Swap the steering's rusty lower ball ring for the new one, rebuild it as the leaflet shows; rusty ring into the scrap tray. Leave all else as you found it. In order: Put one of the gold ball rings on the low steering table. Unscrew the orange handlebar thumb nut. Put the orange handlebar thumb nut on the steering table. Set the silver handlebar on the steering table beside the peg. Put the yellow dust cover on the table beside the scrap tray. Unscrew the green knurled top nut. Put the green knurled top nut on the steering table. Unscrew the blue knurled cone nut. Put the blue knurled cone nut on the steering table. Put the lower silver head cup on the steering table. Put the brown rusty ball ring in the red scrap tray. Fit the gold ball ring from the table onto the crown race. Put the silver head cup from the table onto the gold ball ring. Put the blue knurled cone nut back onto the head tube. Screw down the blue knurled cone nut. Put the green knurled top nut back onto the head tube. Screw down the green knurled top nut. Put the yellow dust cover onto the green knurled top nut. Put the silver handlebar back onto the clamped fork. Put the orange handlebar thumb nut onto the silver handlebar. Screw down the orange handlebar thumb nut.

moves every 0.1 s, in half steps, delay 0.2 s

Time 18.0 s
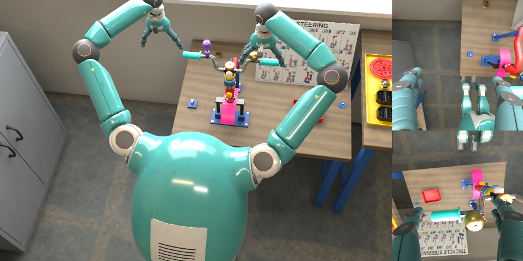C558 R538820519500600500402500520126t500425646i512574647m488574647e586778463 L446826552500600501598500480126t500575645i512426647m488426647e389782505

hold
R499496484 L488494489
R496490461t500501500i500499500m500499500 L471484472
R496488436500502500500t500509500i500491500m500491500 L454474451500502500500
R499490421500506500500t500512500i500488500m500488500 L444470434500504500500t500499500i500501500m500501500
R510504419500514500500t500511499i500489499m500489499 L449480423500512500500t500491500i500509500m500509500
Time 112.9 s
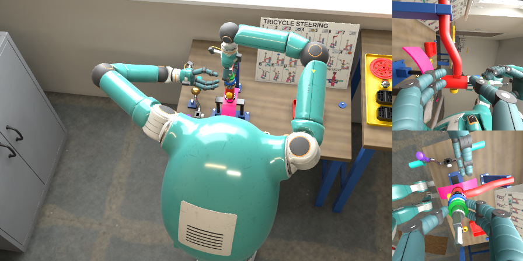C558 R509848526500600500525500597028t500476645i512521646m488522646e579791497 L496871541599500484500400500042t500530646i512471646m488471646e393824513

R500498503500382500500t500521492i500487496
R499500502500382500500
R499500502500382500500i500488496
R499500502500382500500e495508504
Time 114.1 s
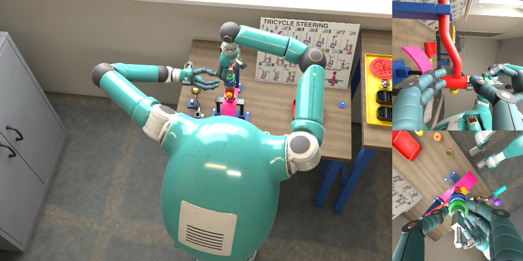C558 R510848526500600500436500423028t500476645i512520646m488521646e579801499 L496871541599500484500400500042t500530646i512471646m488471646e393824513

R496500499500382500500t500515495i500491497m500488496
R498500499500382500500t500505499i500497499m500496499e496506502
R498500499500388500500t500499500i500501500m500501500
R498500499500430500500t500498500i500502500m500502500
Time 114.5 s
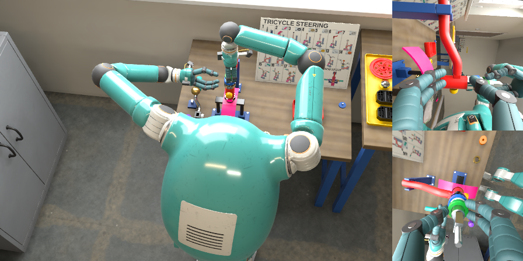C558 R510847527500600500519500402028t500476645i512521646m488522646e578803500 L496871541599500484500400500042t500530646i512471646m488471646e393824513

R498500499500484500500t500498500i500503500m500503500
R498500499500546500500i500502500
R500500500500594500500e501488498
R500500500502614501500i500501500m500502500
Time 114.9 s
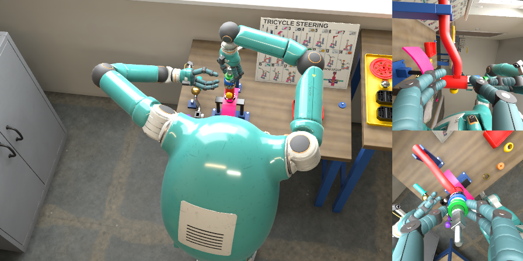C558 R510847526500600500565500424033t500473645i512523646m488524646e578804500 L496871541599500484500400500042t500530646i512471646m488471646e393824513

R500498500502618501500i500501500
R500498500500618500500e498490499
R500500500500618500500i500501500
R500500500500618500500e505488496
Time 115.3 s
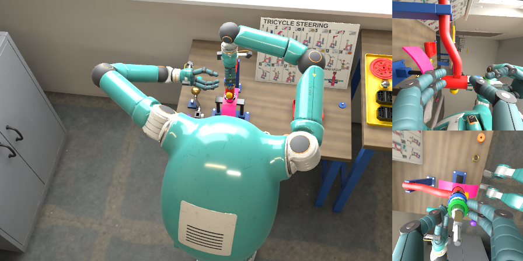C558 R509847526500600501492501400036t500473645i512525646m488526647e579802499 L496871541599500484500400500042t500530646i512471646m488471646e393824513

R500500500499618502500t500499500i500501500
R500498500500618500500
R500500500500618500500e500484497
R500500500502618501500
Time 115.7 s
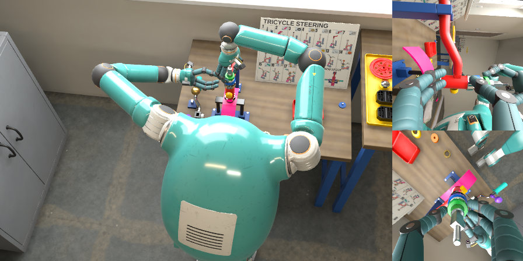C558 R509847526500600500417500444037t500472645i512526646m488527647e579800499 L496871541599500484500400500042t500530646i512471646m488471646e393824513

R502498501502618501500
R500500500499618502500e501486498
R500498500499618502500
R500498500500618500500
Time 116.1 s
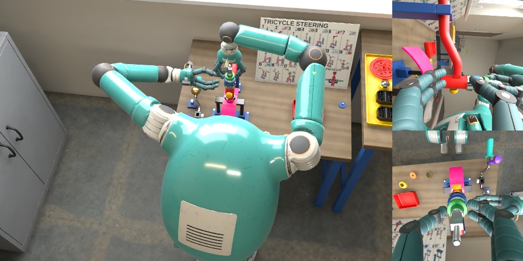C558 R510847526500600501405500530038t500472645i512526646m488527647e579797498 L496871541599500484500400500042t500530646i512471646m488471646e393824513

R500500500500618500500t500504500i500497501m500496500e502480494
R500500500500618500500t500505500i500496501m500495500
R500500500500610500500i500496500m500495500
R500500500502568501500t500502500i500499500m500499500
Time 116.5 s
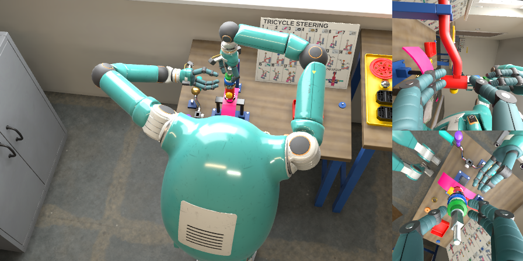C558 R510847526500600500465500594036t500473645i512526646m488526647e579793498 L496871541599500484500400500042t500530646i512471646m488471646e393824513

R499500502502524501500t500508497i500495498m500495498
Rt500517494i500489496m500489496
Rt500522492i500485495m500486495
R499498502500490500500
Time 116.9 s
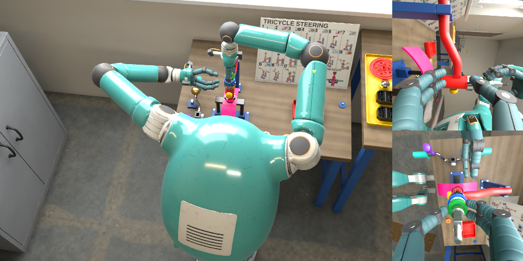C558 R510847526500600500517500599031t500475646i512523646m488522646e579791497 L496871541599500484500400500042t500530646i512471646m488471646e393824513

R499498502500450500500t500521492i500485495m500486496
R499498502500406500500e500510503
R499498502500384500500
R499498502500380500500
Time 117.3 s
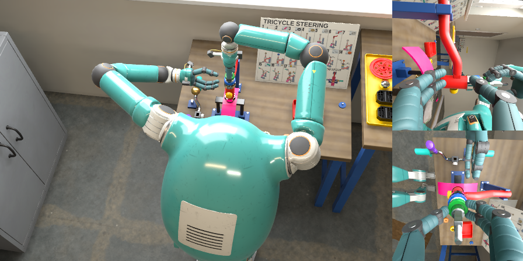C558 R510847526500600500501500600028t500476645i512521646m488520646e579792497 L496871541599500484500400500042t500530646i512471646m488471646e393824513

R497498500500380500500e499516504
R497498500500380500500
R497498500500382500500e495510504
R497498500500382500500
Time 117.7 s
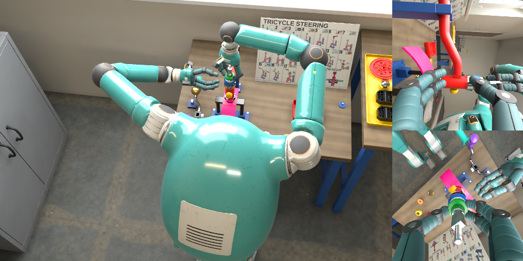C558 R510847526500600500423500564027t500476645i512521646m488520646e579796498 L496871541599500484500400500042t500530646i512471646m488471646e393824513

R497498500500380500500
R498498499500380500500e495510504
R498498499501382498500
R498498499501382498500
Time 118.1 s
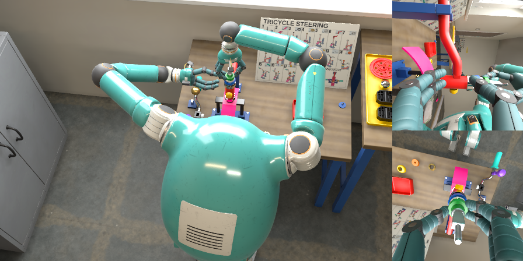C558 R510847526500600500402500480027t500476645i512521646m488520646e579799499 L496871541599500484500400500042t500530646i512471646m488471646e393824513

R498498499500382500500e499510502
R498498499498380499500
R498498499501382498500
R500496500500382500500e496504502
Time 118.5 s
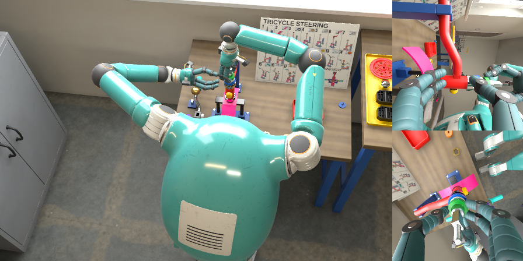C558 R510847526500600500454500411027t500476645i512521646m488520646e579801499 L496871541599500484500400500042t500530646i512471646m488471646e393824513

R500496500500382500500
R500496500501390498500
R500498500501432498500
R500500500500476500500
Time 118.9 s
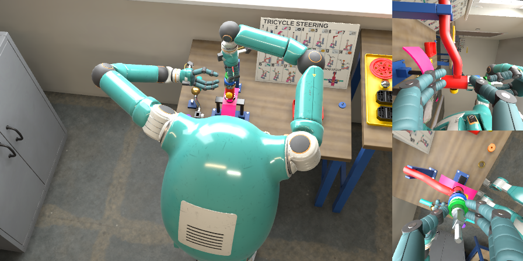C558 R509846526500600500541500409027t500477645i512522646m488520646e578803500 L496871541599500484500400500042t500530646i512471646m488471646e393824513

Rt500518493i500486496m500488496
Rt500514495i500489497m500491497
hold
hold
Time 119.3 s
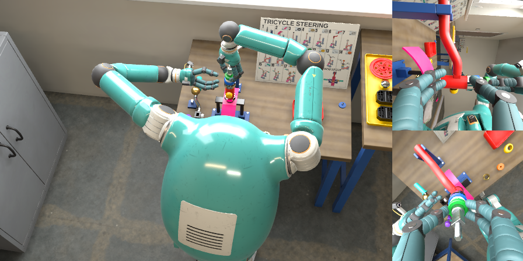C558 R509846526500600500567500426028t500477645i512522646m488520646e578804500 L496871541599500484500400500042t500530646i512471646m488471646e393824513

R500474500t500512496i500491497m500492497
R500448500t500511497i500492498m500493498e495452494
R500434500t500509497e495434489
R500432500i500493498m500494498e494446488
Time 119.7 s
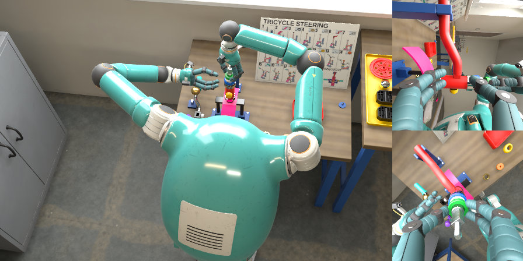C558 R509844526500600500567500426028t500476645i512522646m488521646e578803500 L496871541599500484500400500042t500530646i512471646m488471646e393824513

R503434500500502500500t500508498e492456490
R507438500500504500500m500495499e498454486
R519450497500514500500i500494499e514450480
R540472491500526500500t500508498e534472482
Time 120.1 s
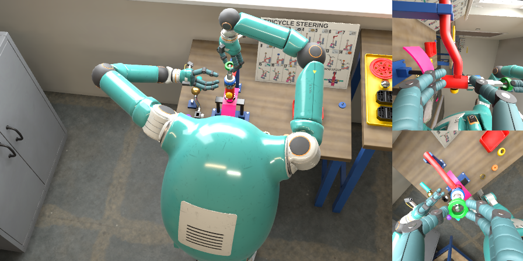C558 R510830526500600500566500425029t500476645i512522646m488521646e576791497 L496871540599500484500400500042t500530646i512471646m488471646e393824513

R567486488500544500500e561488479
R588500486499562502500t500507498e583498472
R591514485500570500500e583500468
R581528486498574499500e575504467
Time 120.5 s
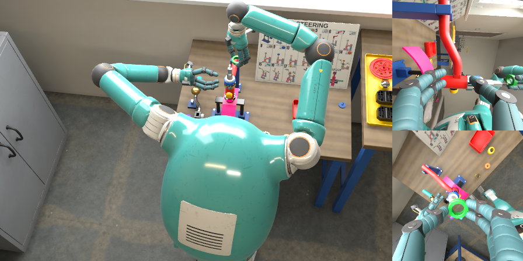C558 R518822525500600501550500413029t500476645i512523647m488522646e584784493 L496871541599500484500400500042t500530646i512471646m488471646e393824513

R567540488498576499500e565510470
R556552490500576500500e554516475
R547562492500576500500t500508497i500492497m500494498e548520477
R542574493500574500500t500510497m500493498e543528481
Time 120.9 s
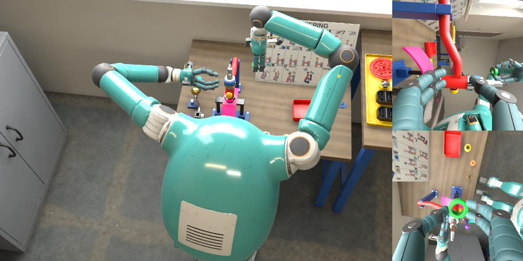C558 R536828522500600500496500400029t500476645i512523647m488522646e601785486 L496871541599500484500400500042t500530646i512471646m488471646e393824513

R535586492500570500500m500492498
R528598495500566500500i500492498m500493498
R518604498500556500500
R511608498500544500500t500508497i500493498m500494498
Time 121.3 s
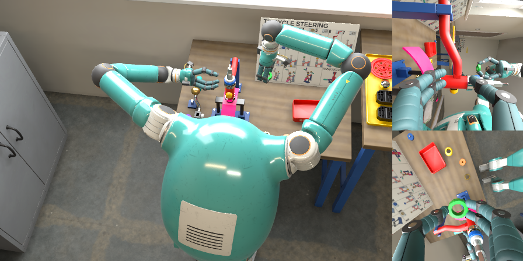C558 R546844520500600500443501418029t500476645i512522646m488521646e610791482 L496871541599500484500400500042t500530646i512471646m488471646e393824513

R507608497500540500500t500507498i500494499m500496499
R506608499500540500500
R506608499500538500500
R506608499502538501500m500495498
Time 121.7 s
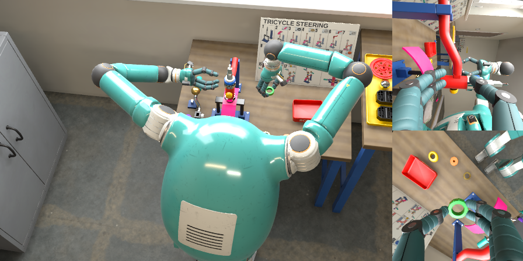C558 R549868520500600500417500444029t500476645i512522646m488521646e614802482 L496871541599500484500400500042t500530646i512471646m488471646e393824513

R506608499502540501500t500509498i500493498m500494498e498554503
R507608497500540500500t500510497i500492497m500493498
R507608497500538500500i500491497
R507606497500536500500
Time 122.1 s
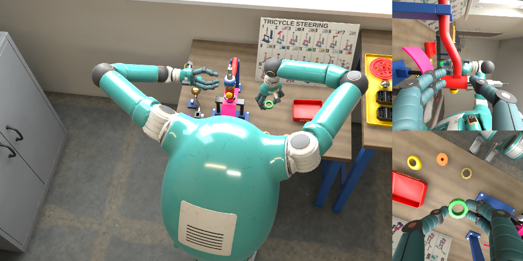C558 R550892520500600500404500472029t500476645i512522647m488521646e614815484 L496871541599500484500400500042t500530646i512471646m488471646e393824513

R506588499502528501500i500492498
R503568500502518501500
R502546501t500508497i500493498m500494498e492522501
R500530500501502498500t500507498i500494498m500496499
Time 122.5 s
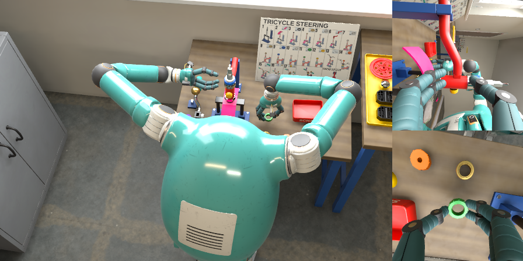C558 R551914519500600500400500498029t500476645i512522646m488521646e612829484 L496871541599500484500400500042t500530646i512471646m488471646e393824513

R500514500
hold
Ri500494499m500495499
hold
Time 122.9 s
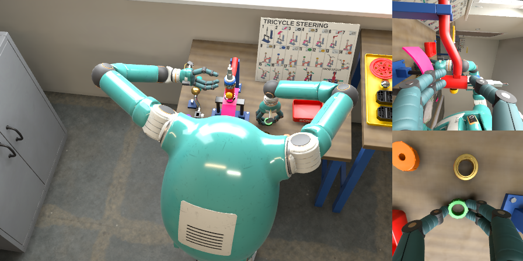C558 R552922519501600500400501502029t500476645i512522646m488521646e610833484 L496871541599500484500400500042t500530646i512471646m488471646e393824513

hold
Rt500504499i500497499m500498499
R500500500500502500500t500499500i500500499m500500499
Rt500498500i500502500m500502500
R500500500500498500500t500497500i500503500m500503500
